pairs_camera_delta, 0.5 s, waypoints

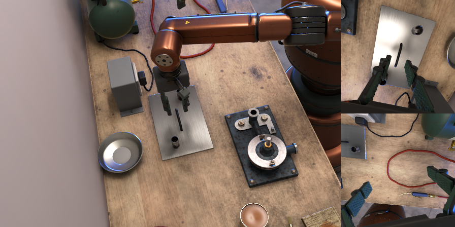R -7 -384 1330, 12 55 83, -55 -65 51, 138. L 19 -20 1295, 11 55 82, -97 23 -2, 40. Camera 1146, -12 -55 -83

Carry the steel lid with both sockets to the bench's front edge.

R: position x=+0 y=+0 z=+0 | L: position x=+6 y=+28 z=+43 grip=-15
